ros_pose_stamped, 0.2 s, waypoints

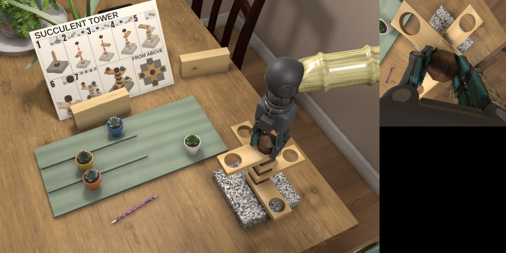R 594 -208 250, 0 0 -100, -90 -45 0, 48. Camera 94 272 1123, 56 -29 -78, -43 -90 2
pose: {position: {x: 0.5936, y: -0.2075, z: 0.2496}, orientation: {x: 0.850, y: -0.526, z: 0.003, w: 0.001}}
gripper: {position: 0.0484}

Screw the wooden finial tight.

pose: {position: {x: 0.5947, y: -0.2081, z: 0.2494}, orientation: {x: 0.744, y: -0.668, z: 0.002, w: -0.008}}
gripper: {position: 0.0389}
